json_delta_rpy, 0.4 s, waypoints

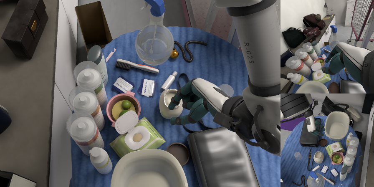R 585 -526 246, 5 -63 -77, -99 8 -13, 10, tips 15 27 124, 15 60 126, 6 44 74, -10 40 66. Camera 798 -631 880, -38 5 -92, 14 99 0

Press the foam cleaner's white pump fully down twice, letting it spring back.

{"arm": {"position": {"x": 39.0, "y": -84.0, "z": -4.9}, "rotation": {"roll": 0.7, "pitch": -0.6, "yaw": -1.4}, "grip": 0.00, "thumb": {"thumb_x": 0.1, "thumb_y": 7.9, "thumb_z": 0.0}, "index": {"index_x": 1.7, "index_y": -9.1, "index_z": -0.4}, "middle": {"middle_x": -0.1, "middle_y": -0.1, "middle_z": -0.6}, "ring": {"ring_x": 0.0, "ring_y": 0.0, "ring_z": 0.1}}}
